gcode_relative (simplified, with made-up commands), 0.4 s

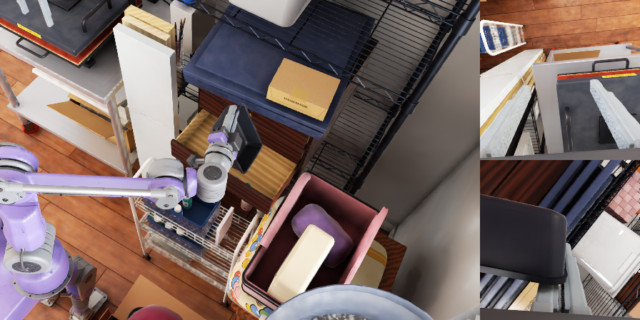R 473 -484 1276, 95 28 -17, -2 56 83, 3. L 481 176 1244, 0 0 -100, 0 100 0, 80. Camera -185 -774 2251, 48 18 -86, 49 -87 9

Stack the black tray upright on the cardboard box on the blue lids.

T1 G91 G1 X2.0 Y-15.8 Z37.5 A-16.8 B-0.1 C1.7 S3.7
